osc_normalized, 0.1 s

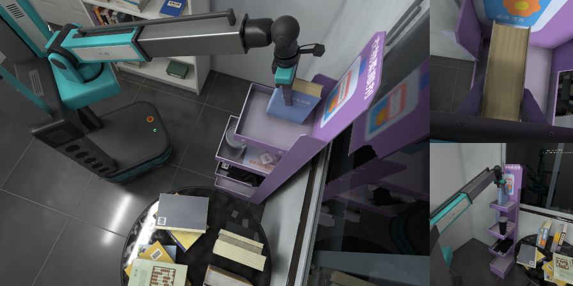R 689 -601 1168, 24 -23 -94, -71 -71 0, 50. Camera 238 -911 1904, 17 33 -93, 90 -44 1

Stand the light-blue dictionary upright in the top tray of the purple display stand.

[0.001, -0.001, -0.020, 0.000, 0.000, 0.000, 0.37]
